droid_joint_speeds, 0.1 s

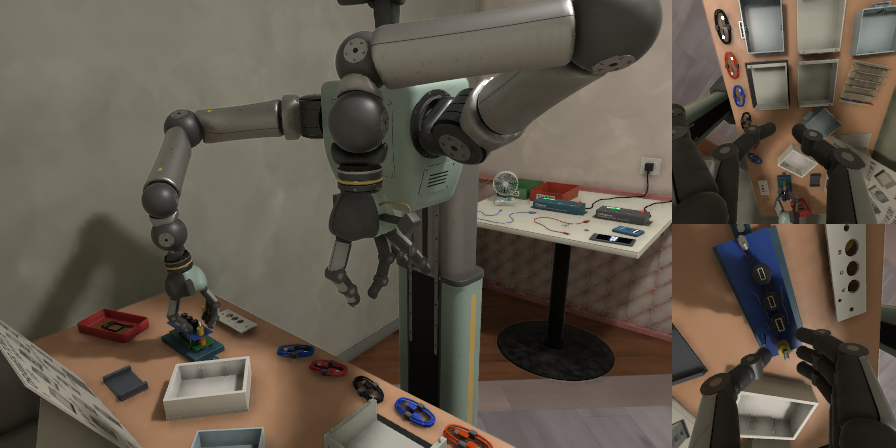R joints 90 40 -115 100 -69 2 -25, 468 -232 87, -14 0 -99, -99 10 14, 28, tips 0 -24 145, 23 22 147, 0 22 147, -23 22 147. L joints 144 60 -130 127 -82 23 -30, 415 323 345, 1 1 -100, 100 0 1, 18, tips 0 18 145, 23 -103 129, 0 -17 147, -23 -103 129. Torso joints 814. Base. Camera 814 805 645, -57 -76 -30, -79 61 -5

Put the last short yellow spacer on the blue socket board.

[0.19, 0.11, 0.09, 0.20, -0.20, 0.11, 0.03, 0.78, 0.000, 0.000, 0.000, 0.000, 0.000, 0.000, 0.000, 0.000, 0.000, 0.000, 0.000, 0.000, 0.00, 0.00, 0.00, 0.00, 0.00, 0.00, 0.00, 0.85, 0.000, 0.000, 0.000, 0.000, 0.000, 0.000, 0.000, 0.000, 0.000, 0.000, 0.000, 0.000, 0.000, 0.000, 0.000, 0.00]
